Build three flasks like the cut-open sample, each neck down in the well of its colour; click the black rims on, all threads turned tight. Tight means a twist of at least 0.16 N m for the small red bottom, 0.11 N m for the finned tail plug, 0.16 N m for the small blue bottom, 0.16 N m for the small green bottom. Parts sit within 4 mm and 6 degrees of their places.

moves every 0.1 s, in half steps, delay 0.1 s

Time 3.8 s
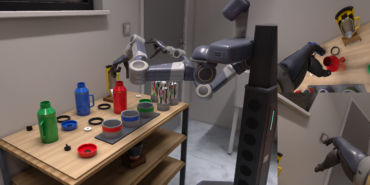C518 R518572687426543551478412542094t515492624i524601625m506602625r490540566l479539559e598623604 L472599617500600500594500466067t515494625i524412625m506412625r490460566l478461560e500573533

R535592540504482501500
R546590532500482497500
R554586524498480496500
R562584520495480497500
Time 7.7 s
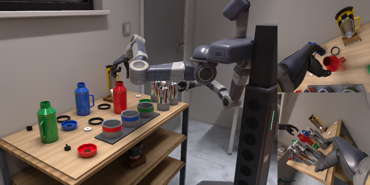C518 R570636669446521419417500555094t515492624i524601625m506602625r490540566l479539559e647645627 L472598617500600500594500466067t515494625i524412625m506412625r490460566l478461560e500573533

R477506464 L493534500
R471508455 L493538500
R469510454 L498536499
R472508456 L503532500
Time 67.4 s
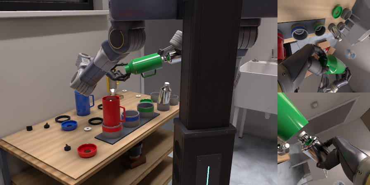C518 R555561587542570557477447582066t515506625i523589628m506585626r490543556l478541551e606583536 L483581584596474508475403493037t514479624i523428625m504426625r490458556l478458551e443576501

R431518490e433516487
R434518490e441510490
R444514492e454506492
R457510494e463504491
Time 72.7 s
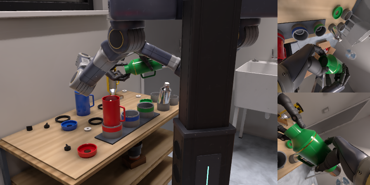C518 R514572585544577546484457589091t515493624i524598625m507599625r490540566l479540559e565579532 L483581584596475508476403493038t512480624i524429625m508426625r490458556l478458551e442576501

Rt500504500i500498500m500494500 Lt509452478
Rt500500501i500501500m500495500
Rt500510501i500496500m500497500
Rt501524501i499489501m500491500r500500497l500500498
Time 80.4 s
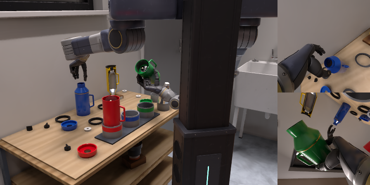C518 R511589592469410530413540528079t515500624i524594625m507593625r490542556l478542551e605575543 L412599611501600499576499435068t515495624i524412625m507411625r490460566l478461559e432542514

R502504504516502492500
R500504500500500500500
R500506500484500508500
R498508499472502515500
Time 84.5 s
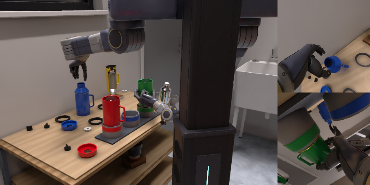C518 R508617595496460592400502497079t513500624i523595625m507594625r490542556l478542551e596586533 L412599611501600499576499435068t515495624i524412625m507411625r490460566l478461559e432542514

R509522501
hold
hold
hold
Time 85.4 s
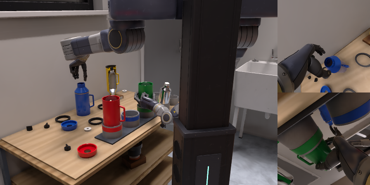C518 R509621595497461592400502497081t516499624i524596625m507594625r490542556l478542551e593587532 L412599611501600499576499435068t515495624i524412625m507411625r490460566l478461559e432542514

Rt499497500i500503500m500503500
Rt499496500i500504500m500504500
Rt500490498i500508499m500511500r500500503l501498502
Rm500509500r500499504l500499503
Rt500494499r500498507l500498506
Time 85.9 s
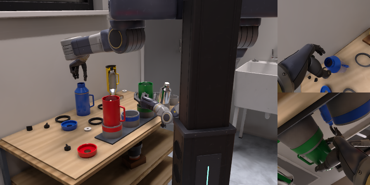C518 R509621595497461592400502497096t515491624i524605625m507604625r490542558l479541552e593587532 L413599611501600499576499435068t515495624i524412625m507411625r490460566l478461559e432542514

Rr500500504
Rr500500503l500500503
Rr500500502l501500502
Rr500500502
Rr500500502
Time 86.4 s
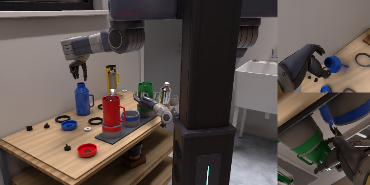C518 R509621595497461592400503497096t515487623i524606624m507607625r490541564l479539558e593587532 L413599611501600499576499435068t515495624i524412625m507411625r490460566l478461559e432542514

Rl500500501
Rr500499501
R503498492r500499501
R503494461
R505490427
R507488414
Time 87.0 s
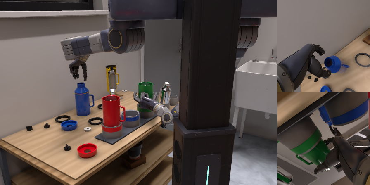C518 R509621594497461592400503497096t515487623i524606624m507607625r490540566l478539559e595588531 L412599611501600499576499435068t515495624i524412625m507411625r490460566l478461559e432542514

R508488420
R507490439506502492500
R506494457512504484500e510504493
R507498466513506478500
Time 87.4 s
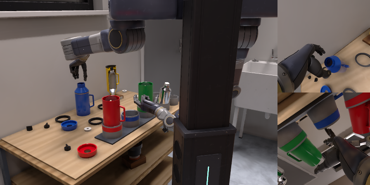C518 R510619575496460592400505498096t515487623i524606624m507607625r490540566l478539559e602591524 L413599611501600499576499435068t515495624i524412625m507411625r490460566l478461559e432542514

R510498468517508473500
R516496467519506469500
R522496472518506468500
R532498483518506468500
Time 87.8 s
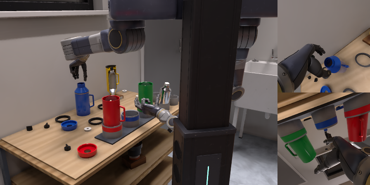C518 R511618568491450586403525504096t515487623i524606624m507607625r490540566l478539559e606592523 L412599611501600499576499435068t515495624i524412625m507411625r490460566l478461559e432542514

R536500494519504469500
R537502507519504469500
R537504514519504469500
R537504517518504468500
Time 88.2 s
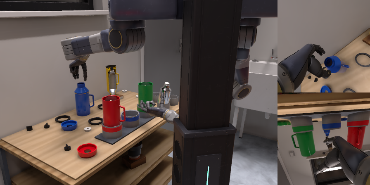C518 R518618566481442579413547513096t515487623i524606624m507607625r490540566l478539559e613589524 L413599611501600499576499435068t515495624i524412625m507411625r490460566l478461559e432542514

R535502520518504468500
R534504522519502469500
R534504524519502469500
R533504526519502469500
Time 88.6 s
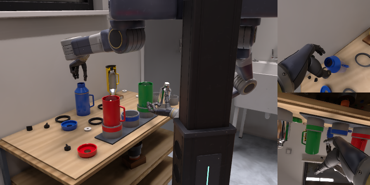C518 R525619570467438571427565523096t515487623i524606624m507607625r490540566l478539559e620584527 L413599611501600499576499435068t515495624i524412625m507411625r490460566l478461559e432542514

R533504526519502469500
R533504526519502469500
R530504524515500472500
R518500516510500483500
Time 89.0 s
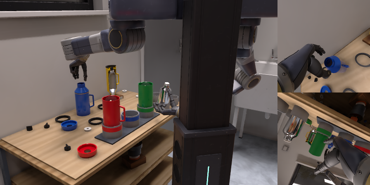C518 R532620576453438563445576534096t515487623i524606624m507607625r490540566l478539559e625579530 L413599611501600499576499435068t515495624i524412625m507411625r490460566l478461559e432542514

R507498505
hold
hold
hold
R501500498
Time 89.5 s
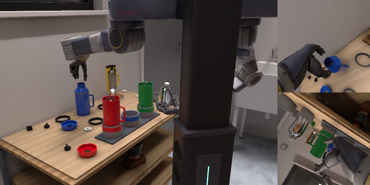C518 R534620578448439560451579537096t515487623i524606624m507607625r490540566l478539559e627577532 L413599611501600499576499435068t515495624i524412625m507411625r490460566l478461559e432542514

hold
R500500497
hold
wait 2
R515502510509500487500
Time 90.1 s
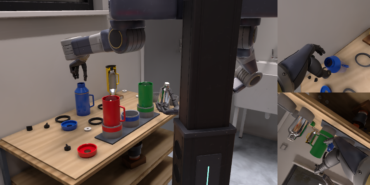C518 R534621578448439560451579537096t515487623i524606624m507607625r490540566l478539559e626577532 L413599611501600499576499435068t515495624i524412625m507411625r490460566l478461559e432542514

R527504524517500473500e522490496
R532504530519500469500e530490489
R532504530519500469500e523488495
R531504529519500469500e521490491
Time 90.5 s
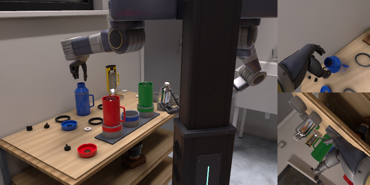C518 R539622583437443553466582547096t515487623i524606624m507607625r490540566l478539559e631576531 L413599611501600499576499435068t515495624i524412625m507411625r490460566l478461559e432542514

R529504528520498468500e520492489
R531504529520498468500e517492493
R530504531521500471500e516496492
R528506530521500471500e511496495
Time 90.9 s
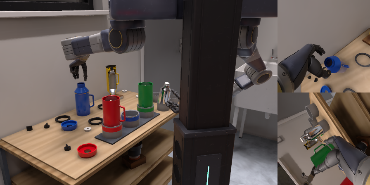C518 R545623589424453544485579559096t515487623i524606624m507607625r490540566l478539559e635573528 L413599611501600499576499435068t515495624i524412625m507411625r490460566l478461559e432542514

R528506530521498471500e508488503
R528504530521498471500
R526504529521498471500
R525504530521498471500
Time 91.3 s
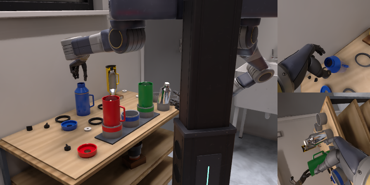C518 R550625596414465537502570571096t515487623i524606624m507607625r490540566l478539559e638571528 L413599611501600499576499435068t515495624i524412625m507411625r490460566l478461559e432542514

R525506530521498471500
R525506530522498472500
R524506532522498472500e498506496
R522506531522498472500
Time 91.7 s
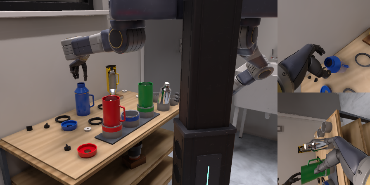C518 R556627603407480530515555582096t515487623i524606624m507607625r490540566l478539559e638569531 L413599611501600499576499435068t515495624i524412625m507411625r490460566l478461559e432542514

R524508529522500472500
R521508529522500472500
R518510530522498472500
R515510530524498473500
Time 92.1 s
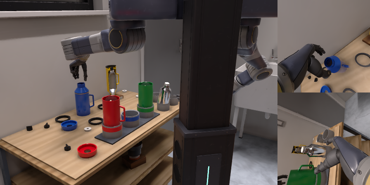C518 R560630610404497527524536590096t515487623i524606624m507607625r490540566l478539559e637569531 L413599611501600499576499435068t515495624i524412625m507411625r490460566l478461559e432542514

R511512530524498473500
R505516528524498473500
R499516526524500473500
R490514517522500476500
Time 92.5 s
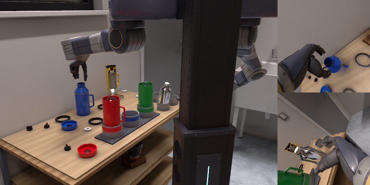C518 R562634616404510526527516595096t515487623i524606624m507607625r490540566l478539559e632571534 L413599611501600499576499435068t515495624i524412625m507411625r490460566l478461559e432542514

R486512510517500483500
R490506503510500490500
hold
hold
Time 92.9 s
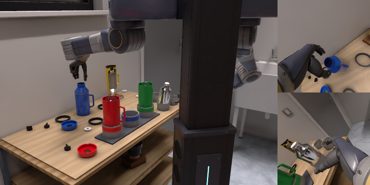C518 R560637619406521528528499596096t515487623i524606624m507607625r490540566l478539559e627573535 L413599611501600499576499435068t515495624i524412625m507411625r490460566l478461559e432542514

hold
R480500503t500502500i500499500m500499500 L501524498
R459504510t500514503i500493502m500492501r500500499l500500499 L501548498e511518508
R447506512t500504501i500497501m500496500r499500500l501500500 L500550500e513516506
R447504512t500514503i500491502m500494500r500500499 L500538500
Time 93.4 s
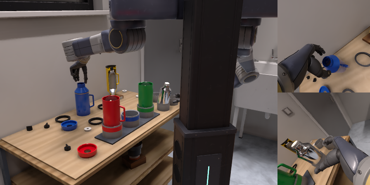C518 R555638621406520527528499596096t515491624i524604625m507604625r490540566l478539559e624575536 L413605611501600499576499435068t515495624i524412625m507411625r490460566l478461559e433544514

R453502511t500497500i500499500m499500500r500500501l500500501 L502520497
R460502508i500501500
R465502507m500501500 L502496497
R472502505
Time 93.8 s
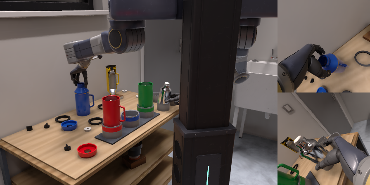C518 R546639624406520527528500596087t515497626i524599626m506600625r490540566l479539560e615576539 L413610611501600499576499435068t515495624i524412625m507411625r490460566l478461559e434546515

R486500502
hold
hold
hold
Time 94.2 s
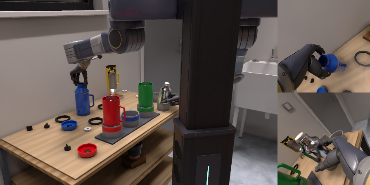C518 R541639625406521528528500596094t515493624i524602626m506601625r490540567l478539560e610577540 L413610611501600499576499435068t515495624i524412625m507411625r490460566l478461559e434546515

hold
Rt500504500i500499500m500496500 Lt500496500i500504500m500504500
Ri500498500m500495500 Lt500495500i500505500m500505500
Rt500504500i500498500m500495500 Lt500495500i500505500m500505500
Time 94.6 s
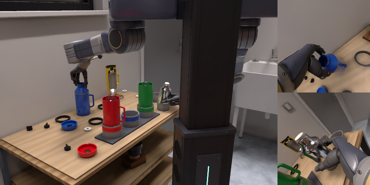C518 R541639625406521528528500596092t515494625i524601626m506600625r490540567l478539560e610577540 L413610611501600499576499435067t515494624i524412625m507412625r490460566l478461559e434546515

Rt500504500i500497500m500495500 Lt500495500i500505500m500505500
Rt500504500i500497500m500495500 Lt500496500i500505500m500505500
Rt500504500i500497500m500495500 Lt500496500i500505500m500505500
Rt500504500i500497500m500495500 Lt500496500i500505500m500505500
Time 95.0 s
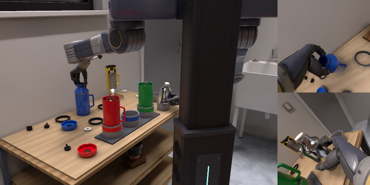C518 R541639625406521528528500596079t515500625i524596626m506592625r490540567l478539560e610577540 L413610611501600499576499435052t515487624i524420625m507420625r490460566l478461559e434546515

Rt500504500m500495500 Lt500496500i500505500m500505500
Ri500497500m500495500 Lt500496500i500505500m500505500
Rt500499500m500500499 Lt500496500i500505500m500505500
Lt500501500i500505500m499500500
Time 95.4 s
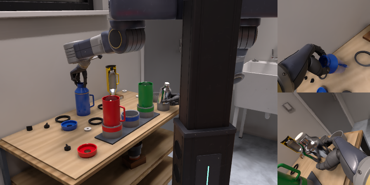C518 R541639625406521528528500596073t515503625i523593626m506588625r490540567l478539560e610577540 L413610611501600499576499435043t515484624i524426625m507425626r490460566l478461559e434546515

Ri500498500 Lt501482497i499508499m499508498r500500499l501500499
Rt500499500m500500501 Lt503463489i498516496m499517494r500500497l501499498
Ri500498500m500500501 Lt506450479i497523492m499523490l501500497
Ri500498500 Lt505453480m499523490r500500497l501500497
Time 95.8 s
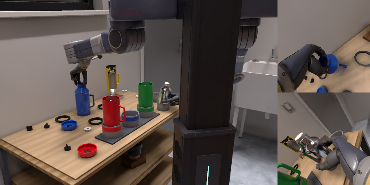C518 R541639625406521528528500596074t515502625i523591626m506590625r490540567l478539560e610577540 L413610611501600499576499435039t515481624i524428626m506426625r490460564l479461558e434546515

Rt500499500i500498500 Lt506452479i497526492m500526490r500500497l500500498
Ri500498500 Lr500500497l500500498
Ri500498500 Lt505452479r500500497l500500498
Rt500499500i500498500
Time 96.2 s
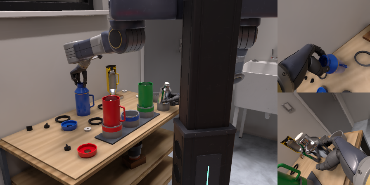C518 R541639625406521528528500596074t515501625i523589626m506590625r490540567l478539560e610577540 L413610611501600499576499435038t515480624i523428626m506427625r490460561l479461555e434546515

Ri500498500 Lt505452478i498526491r500499497l501499498
Ri500502500
Rt501519500i500493500m500491499r500500498l501500499
Rt502539496i499483499m500481497r500500497l501500497 Lr500499498l500499499
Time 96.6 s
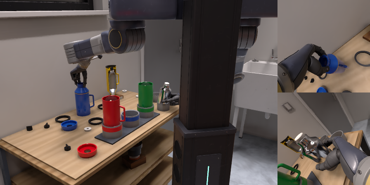C518 R541639625406521528528500596074t515500625i523589626m506589626r490540566l478539560e610577540 L413610611501600499576499435038t515480624i525428625m507427625r490460558l479460552e434546515

Rt504552489i498475497m499475494r500500497
Rm499475494r500500497l501500497
Rt504550487i498473496m499473493r500500497 Lm498526489r499499499l500499499
Rr500500497l501500498
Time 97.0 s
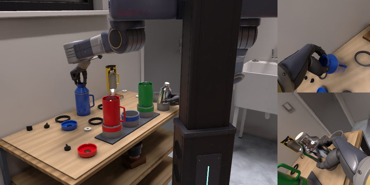C518 R541639625406521528528499596066t515506625i523587626m506587625r490540563l479539557e610577540 L413610611501600499576499435038t514480624i525428625m507426625r490459557l479459552e434546515

Rr500500497l500500498
R501490498l500500498 L502494497
R501460498t503550487r500501497l500500498 L503472495499498494500
R501426498 L507448490498498489500
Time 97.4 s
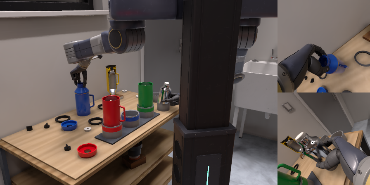C518 R541638625406521528528500596066t515506625i523587626m506587625r490540560l479540554e611577540 L413609611501600499576498435038t514480624i524428625m505427625r490458556l478458551e434546515

R504416498501500506500r500501498l500501498 L519442479495496479500
R505424493498498513500 L532446469491494471500
R505430493494498523500 L540456465489492467500
R509434494492500531500i499473496r499501499l500501499 L542464466488492465500
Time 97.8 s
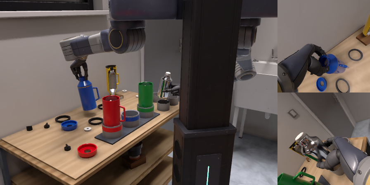C518 R541621625405515527528503596066t515506625i523587626m506587625r490541557l479540552e624572539 L418598606519598494577482438038t514480624i524428625m505426625r490458556l478458551e431542513

R513438489492500536500 L542470468488492465500e497486500
R516442487492498536500 L542474468487492466500
R518446486492498536500r500502499 L544476470487492466500
R519450484489498536500 L545478471487492466500
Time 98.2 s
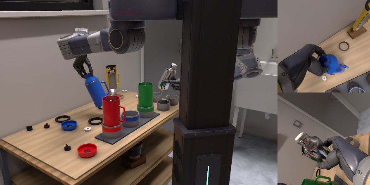C518 R544607623404491527525516595066t514506625i523587626m506587625r490542556l478541551e630569537 L428591599544589487572456446038t514480624i524428625m505426625r490458556l478458551e430540512

R518456481489496536500 L544482472489492467500t507452478r500499500
R518460481490496535500 L544486472489492467500
R516464482490496535500 L543486474487492466500
R514466480489494536500 L543486477487490466500
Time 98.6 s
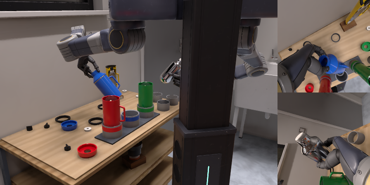C518 R548597619409467526516530594066t514506625i523587626m506587625r490543556l478541551e635567535 L439587593566574483562435456038t515480624i524428625m505427625r490457556l478458551e430541511

R514470480487494535500 L545488478487490466500
R512472479488494534500 L546490476487492466500
R512474479488494534500 L547490479486492468500
R511476481488492534500 L546490481486490468500e507516500
